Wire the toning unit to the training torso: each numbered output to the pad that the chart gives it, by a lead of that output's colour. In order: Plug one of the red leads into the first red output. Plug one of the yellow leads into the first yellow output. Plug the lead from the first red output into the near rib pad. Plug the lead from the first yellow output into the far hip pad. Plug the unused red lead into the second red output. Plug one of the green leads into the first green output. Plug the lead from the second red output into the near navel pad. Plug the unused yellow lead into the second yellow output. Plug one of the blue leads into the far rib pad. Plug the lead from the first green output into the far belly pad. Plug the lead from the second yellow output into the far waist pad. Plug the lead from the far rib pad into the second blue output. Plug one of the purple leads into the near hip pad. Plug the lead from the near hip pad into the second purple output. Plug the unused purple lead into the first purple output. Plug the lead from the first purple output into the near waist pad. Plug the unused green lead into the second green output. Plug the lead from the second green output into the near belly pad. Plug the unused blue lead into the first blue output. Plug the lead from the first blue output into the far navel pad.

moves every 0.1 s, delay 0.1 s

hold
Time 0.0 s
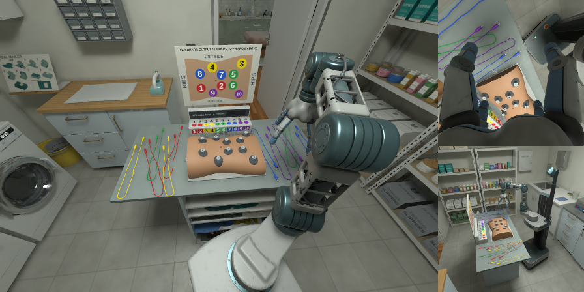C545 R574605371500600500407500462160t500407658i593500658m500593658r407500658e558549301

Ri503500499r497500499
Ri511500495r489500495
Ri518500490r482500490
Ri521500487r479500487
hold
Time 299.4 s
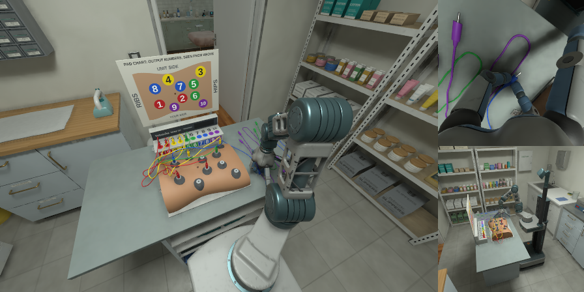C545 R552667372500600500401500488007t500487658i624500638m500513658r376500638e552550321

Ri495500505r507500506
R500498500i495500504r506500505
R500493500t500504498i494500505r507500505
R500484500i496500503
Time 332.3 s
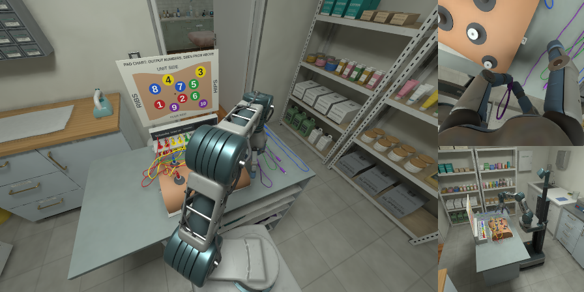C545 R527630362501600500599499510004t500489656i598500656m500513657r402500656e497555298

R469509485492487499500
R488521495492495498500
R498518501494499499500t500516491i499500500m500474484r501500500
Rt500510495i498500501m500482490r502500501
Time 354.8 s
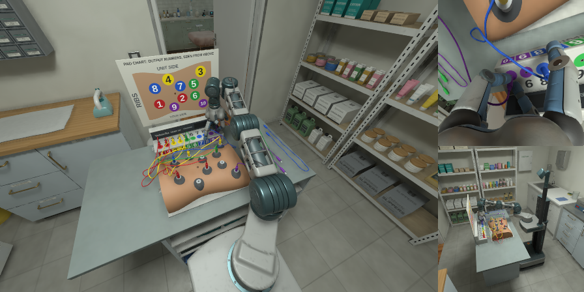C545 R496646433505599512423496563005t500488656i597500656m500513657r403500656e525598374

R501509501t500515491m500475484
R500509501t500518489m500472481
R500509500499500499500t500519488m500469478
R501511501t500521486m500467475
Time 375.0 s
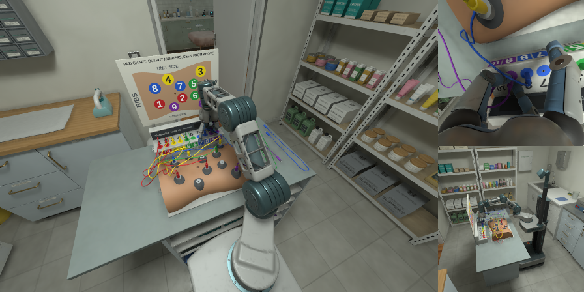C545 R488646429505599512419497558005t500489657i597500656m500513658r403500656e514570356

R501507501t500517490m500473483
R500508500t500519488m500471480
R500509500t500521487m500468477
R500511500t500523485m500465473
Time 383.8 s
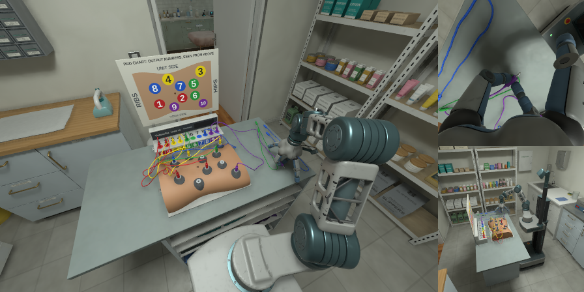C545 R579657373497600509408500461006t500488657i611500648m500513657r389500648e572555306

R491491451
R491495453
R492502459
R495517475
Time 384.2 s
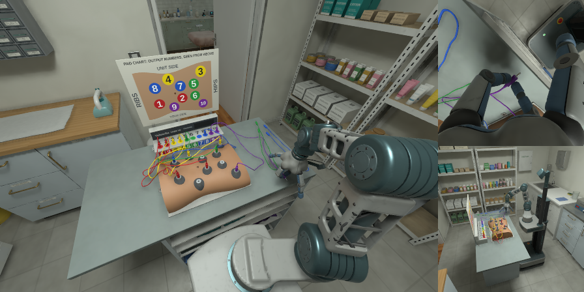C545 R575655353496599511408501462006t500488657i611500648m500513657r389500648e570550287

R498529490
R502528494
R504519491
R504509490500501500500
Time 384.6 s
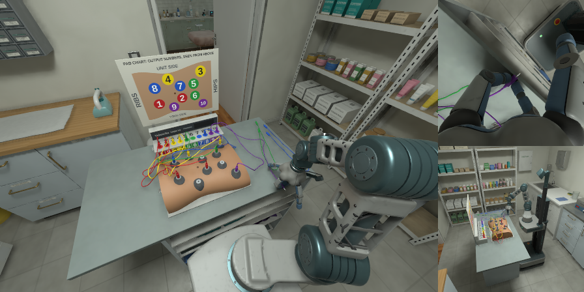C545 R575666348496599510408500461006t500488657i611500648m500513657r389500648e571551290

R503504493
R503502496
R502501496
R501502497
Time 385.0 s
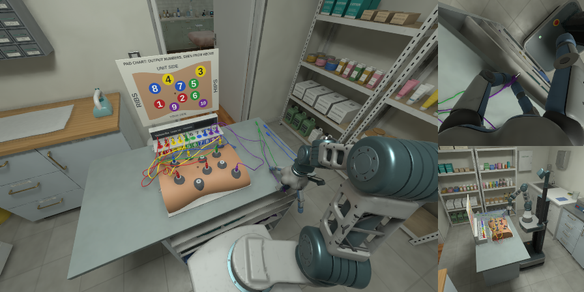C545 R577667346496599510407500462006t500488657i611500648m500513657r389500648e571551289

R500503499
R500504500
R500504501e501504501
R500504501
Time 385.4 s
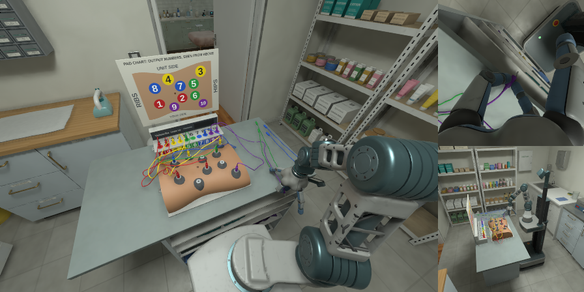C545 R577668345496599509407500462006t500488657i611500648m500513657r389500648e571552289

R500505500
R500505501
R499505502
R498503505
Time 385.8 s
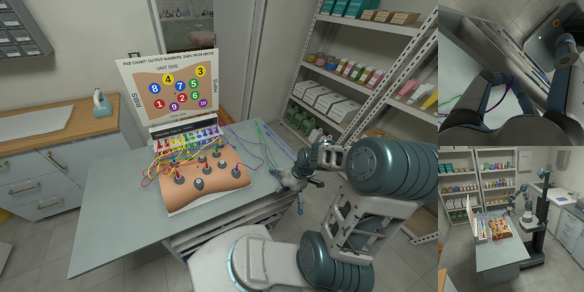C545 R577670346496599509407500462006t500488657i611500648m500513657r389500648e571553291

R497501508
hold
hold
hold
Rt500505498i501500499m500493497r499500499
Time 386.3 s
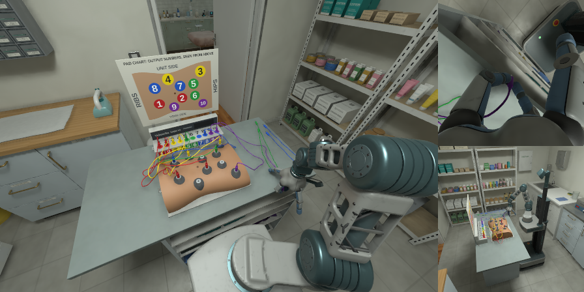C545 R576670347496600509407500462007t500487657i611500648m500514657r389500648e571553292

R498499504t500510494i500500501m500484491r500500501
R500495499t500515491i497500502m500476486r503500502
R503487493500499500500t500516491i494500504m500476485r506500504
R503471492496500498500t500516491i496500502m500475484r504500502
R500457496493501497500t500513493i494500503m500479488r506500504
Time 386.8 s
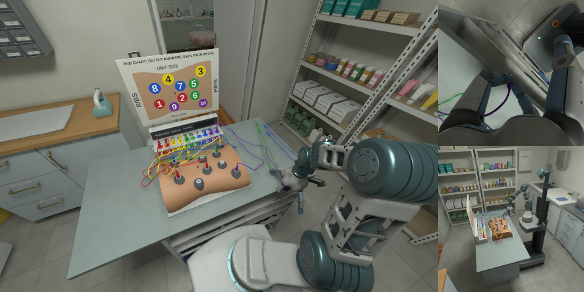C545 R577664344497600507408500462005t500489656i607500651m500513657r393500651e570551287

R487450508493506498500t500514492i493500504m500477486r507500504
R474448516495512499500t500516491i493500504m500474484
R462450521497516499500t500518489i494500503m500472481
R454453523498518500500r503500501
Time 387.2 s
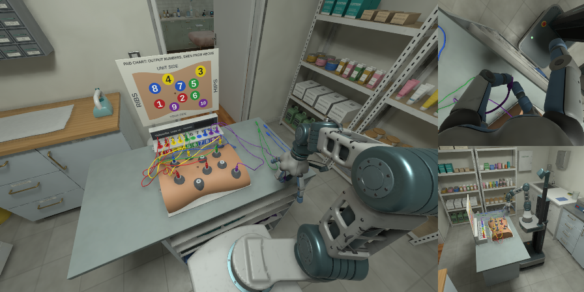C545 R568643349500600501403500476004t500489656i600500655m500513657r399500654e567549283

R449456523499519500500
R447457520499519500500r503500501
R444458516500518501500
R441461512500517501500
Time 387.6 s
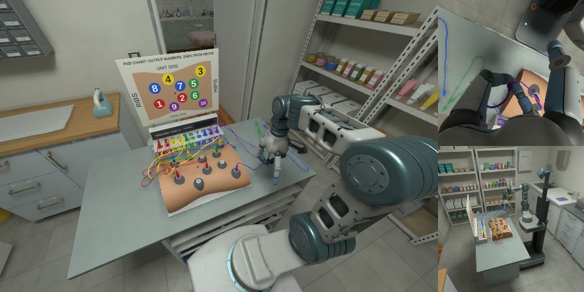C545 R546624358500600500400500504004t500489656i598500656m500513657r402500656e565549288

R438468508500518500500
R435475504499519500500
R431488499499519501500
R430500493500519501500
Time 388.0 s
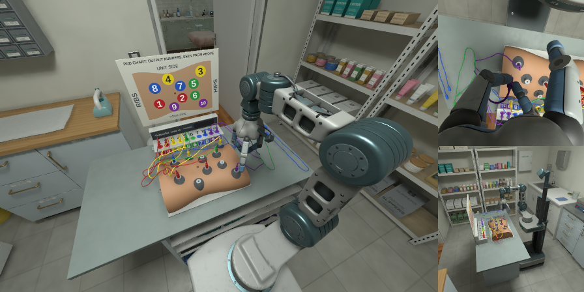C545 R519614359500600500405500531004t500489656i598500656m500513657r403500656e558549299

R431507487500520501500
R432510481500522501500e472505519
R435512475500523501500
R441516469501523500500
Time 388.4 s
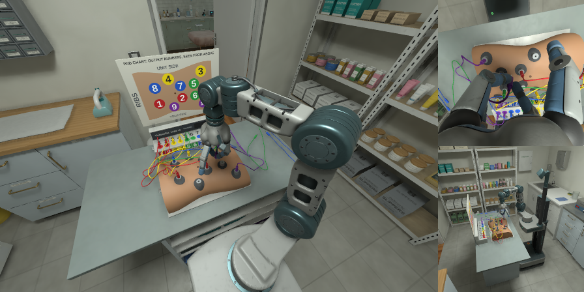C545 R490618352500600500420500560004t500489656i598500656m500513657r403500656e547550308

R455528474503518498500
R473540481505511496500
R489539490505505496500
R497532497504502497500
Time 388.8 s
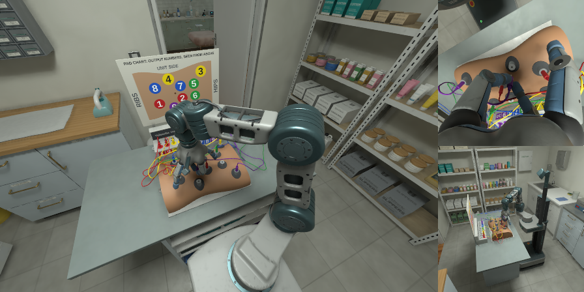C545 R477632344506600506433500574004t500489656i598500656m500513657r403500656e536552310

R500518500
hold
R501500500t500515491i499500500m500475484
Rt500510495i498500501m500484491r501500501
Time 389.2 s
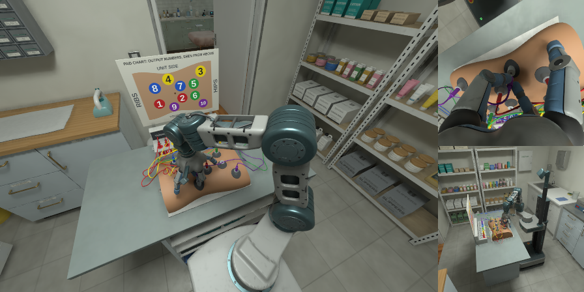C545 R477636343507599507433500574004t500489656i597500656m500513657r403500656e535552310

R500501500t500507496m500487493
R500503499501499499500i500500501
R500505499502499498500i501500500
R500505500502499499500
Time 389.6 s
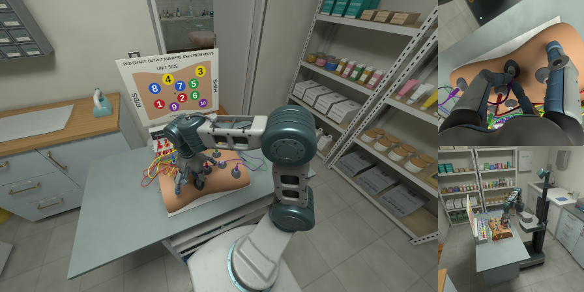C545 R477638343509599509432499574006t500488657i597500656m500513657r403500656e534552310

R500504500
R501503500
R500503500
R500502500
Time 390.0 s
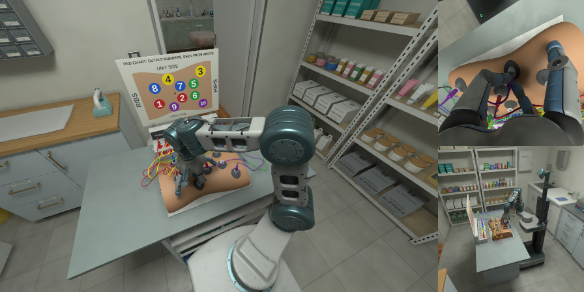C545 R477639343509599510432499573006t500488656i597500656m500513657r403500657e534552310

hold
hold
hold
R500501499
R500501499500501500500
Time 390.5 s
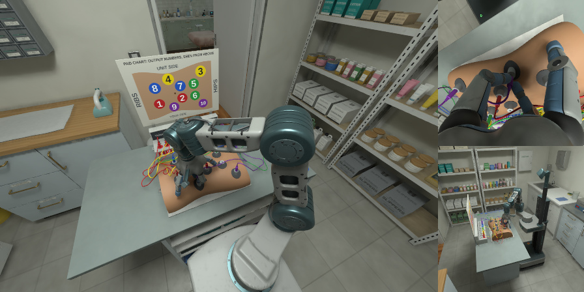C545 R477639343509599510432499573005t500488656i597500656m500513657r403500657e534552310

hold
Rt500510495m500484491r499500499
Rt500512494m500481489
Rt500514493m500479487
R501501500t500512494i499500500m500481489r501500500
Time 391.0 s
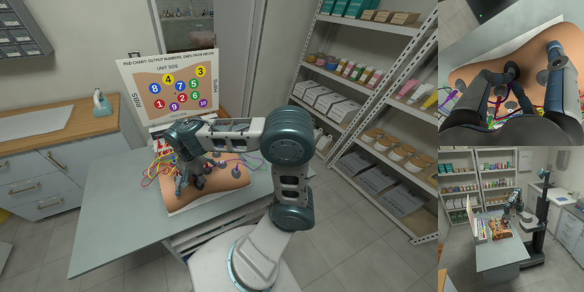C545 R477639343509599510433499574005t500489656i597500656m500513657r403500656e534552310

R501503501t500513493m500479488
R501506501t500516491m500475484
R501507501t500518489i501500500m500472481r499500500
R501507501t500520487m500469478
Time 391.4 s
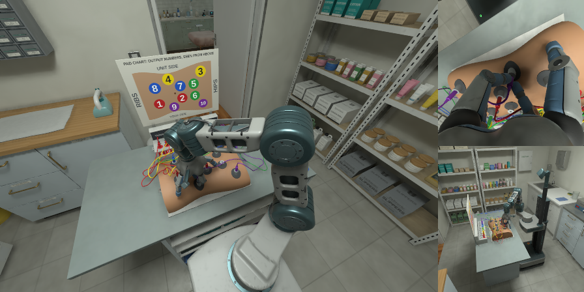C545 R477641343509599510433499574004t500489656i596500656m500513657r403500656e534553310

R501507501t500522485m500466475
R501509501t500521486
R501510501
R502511501i500500499
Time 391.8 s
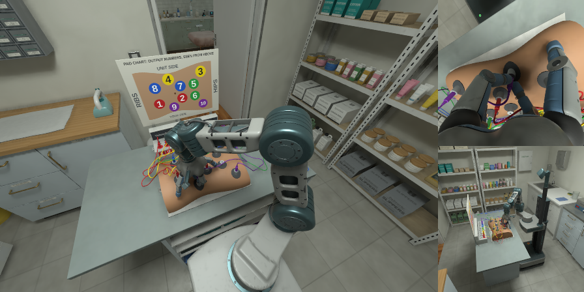C545 R477642344508599510432498574003t500490655i597500656m500512657r402500656e533553311

R502512501
R502511501
hold
hold
